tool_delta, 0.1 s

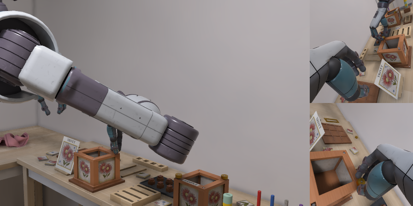R -158 499 1628, 0 100 5, 6 -5 100, 15, tips 16 40 153, 35 74 154, 9 79 155. L -463 381 1821, 17 98 -1, -98 17 7, 36, tips 22 -30 153, 34 -86 155, 9 -86 154. Base. Camera 652, 0 18 98, 100 -2 0

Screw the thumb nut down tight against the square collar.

R498501500500500491499t501500500i499501500m500500500 L500499500500500500501t500500500i500501500m500500500
